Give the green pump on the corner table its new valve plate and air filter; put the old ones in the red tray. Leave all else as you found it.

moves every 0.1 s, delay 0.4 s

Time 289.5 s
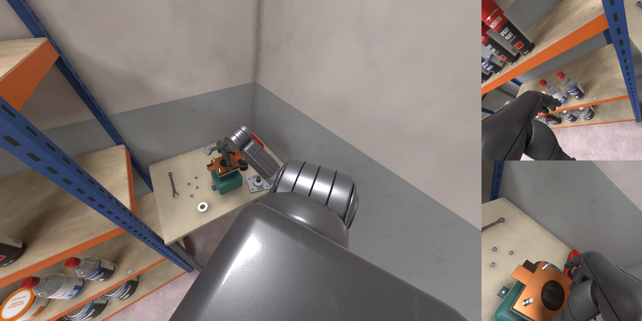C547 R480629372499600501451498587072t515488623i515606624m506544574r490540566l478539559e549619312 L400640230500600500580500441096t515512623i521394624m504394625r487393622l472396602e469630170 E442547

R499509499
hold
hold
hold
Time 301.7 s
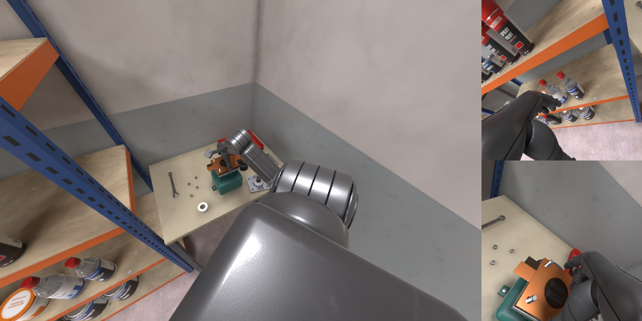C547 R480632372499600502451498587072t515488623i515606624m506544574r490540566l479539560e550620310 L400640230500600500580500441096t515512623i521394624m504394625r487393622l472396602e469630170 E442547

hold
hold
hold
R500504499
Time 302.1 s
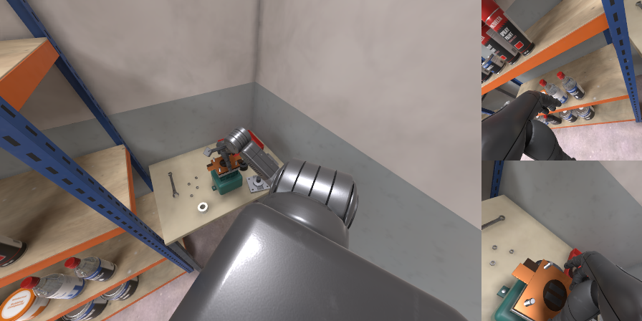C547 R480631372500600501451499587072t515488623i515606624m506544574r490540566l479539560e549620312 L400640230500600500580500441096t515512623i521394624m504394625r487393622l472396602e469630170 E442547

R500509499
R500512498
R499510499
R499506499
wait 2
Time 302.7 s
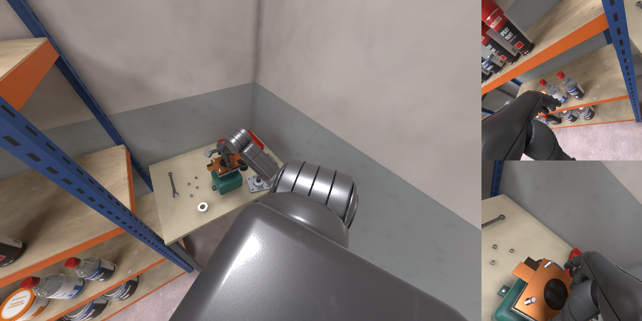C547 R480633372500600501451499587072t515488623i515606624m506544574r490540566l479539560e550620310 L400640230500600500580500441096t515512623i521394624m504394625r487393622l472396602e469630170 E442547

hold
Rt500505501i500490501
hold
Rt500504501i500491501
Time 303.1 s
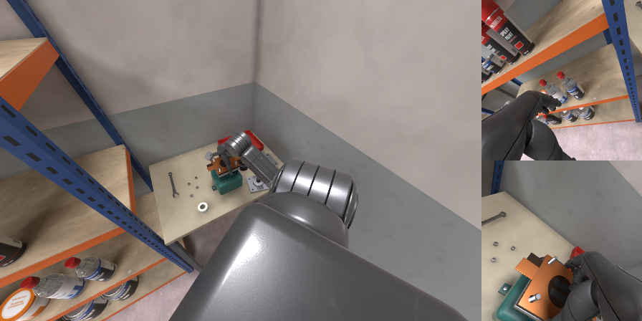C547 R480636372500600501451499587072t515488623i515605624m506544574r490540566l479539560e550620309 L400640230500600500580500441096t515512623i521394624m504394625r487393622l472396602e469630170 E442547

Rt500506501
Rt500514503i500488503m500500498r500500498l500501498
Rt500522503i500481502m500500497r500500497l501500497
Rt500523503i500478502m500500497l501500497
Rm500500497r500500497l501501497
Rm500500497r500500497l501500497
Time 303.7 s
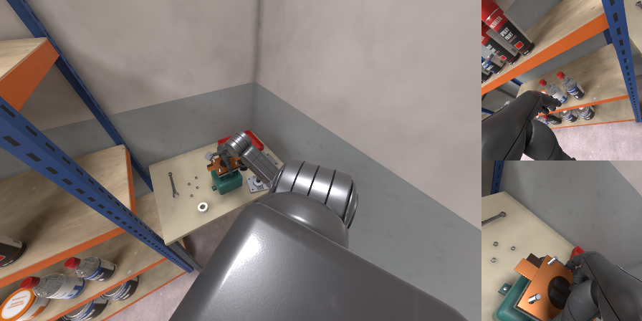C547 R480636372500600501451499587064t515492624i515598625m506544574r490540566l479539559e550620309 L400640230500600500580500441096t515512623i521394624m504394625r487393622l472396602e469630170 E442547

Rm500500497l500500498
Rm500500497r500500497l500500498
hold
Rm500500497r499500497l500501498
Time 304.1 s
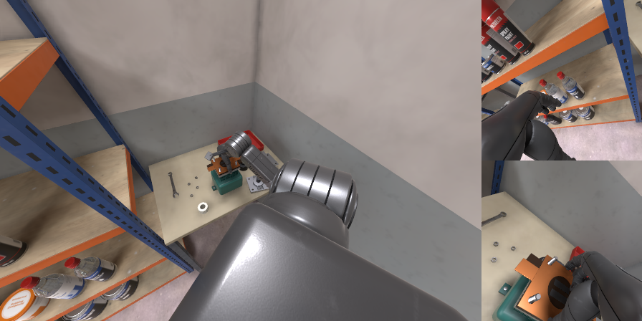C547 R480636372500600501451499587063t515493624i515597625m506544570r491540562l479540555e550620309 L400640230500600500580500441096t515512623i521394624m504394625r487393622l472396602e469630170 E442547

hold
R499497500m500500497r500501498l500501498
R499495500
R499491500
R498489500m500501499r499501499l500501499
R498490499
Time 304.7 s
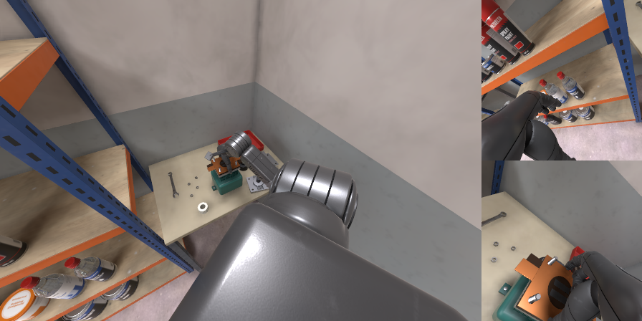C547 R480636372500600501451499587063t515493624i515597625m506544565r490540558l479541552e550620309 L400640230500600500580500441096t515512623i521394624m504394625r487393622l472396602e469630170 E442547

R498493499
Rr500502499
hold
hold
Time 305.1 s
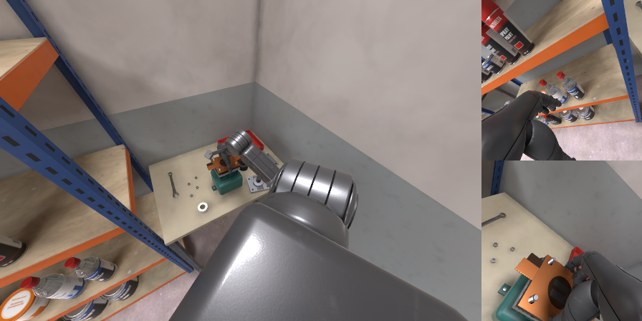C547 R480633372500600501451499587063t515493624i515597625m506544563r490541556l478542551e550620310 L400640230500600500580500441096t515512623i521394624m504394625r487393622l472396602e469630170 E442547

R499499500t500511502i501489502r500499500
Rt501500500i500499500
Rt500499500i500501500
Rt500499500i500501500
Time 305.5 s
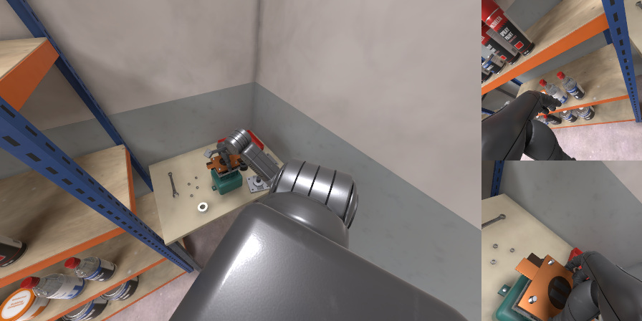C547 R480633371500600501451499587063t515493624i515597625m506545563r490543556l478542551e550620311 L400640230500600500580500441096t515512623i521394624m504394625r487393622l472396602e469630170 E442547

Rt500498500i500503500
Rt500496499i500506499m500499503r500499502l500499501
Ri500506499m500500506r500499503l500499503
Rm500500506r500499507l501497504
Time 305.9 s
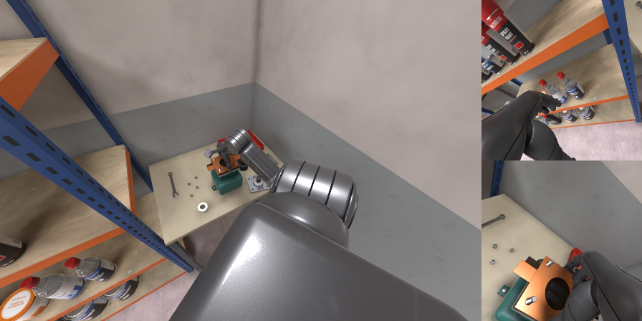C547 R480632372500600501451499587065t515492624i515598625m506545563r490542556l478542551e550620311 L400640230500600500580500441096t515512623i521394624m504394625r487393622l472396602e469630170 E442547

Rm500500506r500499506l501498506
Rm500499505l500499503
R499498499m500499504r500500502l500500502
R499496500r500500502l500500502
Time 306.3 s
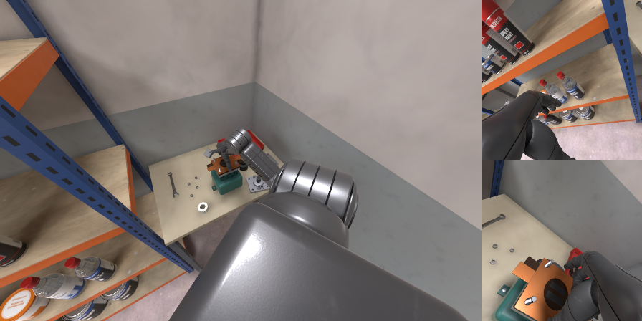C547 R480633372500600501451499587072t515488623i515604624m506544569r490541561l478540554e550620311 L400640230500600500580500441096t515512623i521394624m504394625r487393622l472396602e469630170 E442547

R499494500r500500502
R499494500m500500501r500500502
Rl501500501
hold
